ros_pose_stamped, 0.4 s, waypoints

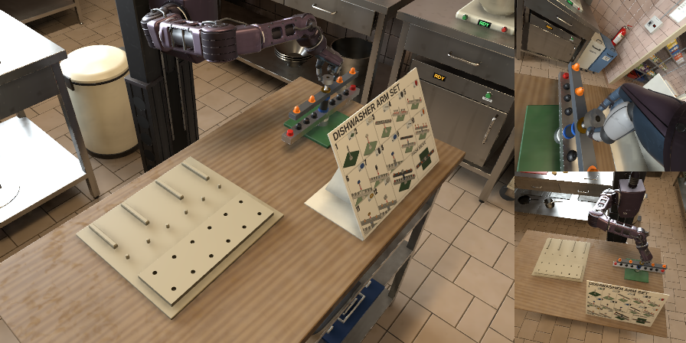R 537 43 182, 0 0 -100, 80 60 0, 18, tips 13 18 104, 13 59 105, 5 37 54, -8 36 48, -18 35 43. Base. Camera 957 -1120 913, -36 64 -68, 86 51 1
pose: {position: {x: 0.5374, y: 0.0426, z: 0.1820}, orientation: {x: 0.447, y: 0.895, z: 0.001, w: 0.001}}
gripper: {position: 0.0177}
thumb: {thumb_x: 0.0130, thumb_y: 0.0176, thumb_z: 0.1044}
index: {index_x: 0.0130, index_y: 0.0588, index_z: 0.1053}
middle: {middle_x: 0.0054, middle_y: 0.0370, middle_z: 0.0536}
ring: {ring_x: -0.0084, ring_y: 0.0358, ring_z: 0.0479}
little: {little_x: -0.0185, little_y: 0.0352, little_z: 0.0434}
base: {forward: 0.0000, left: 0.0000, turn_left: 0.000}

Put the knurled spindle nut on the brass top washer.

pose: {position: {x: 0.5366, y: 0.0409, z: 0.1807}, orientation: {x: 0.448, y: 0.894, z: 0.001, w: 0.002}}
gripper: {position: 0.0027}
thumb: {thumb_x: 0.0137, thumb_y: 0.0280, thumb_z: 0.1024}
index: {index_x: 0.0135, index_y: 0.0483, index_z: 0.1025}
middle: {middle_x: 0.0054, middle_y: 0.0371, middle_z: 0.0537}
ring: {ring_x: -0.0084, ring_y: 0.0359, ring_z: 0.0478}
little: {little_x: -0.0178, little_y: 0.0349, little_z: 0.0439}
base: {forward: -0.0001, left: -0.0002, turn_left: 0.000}
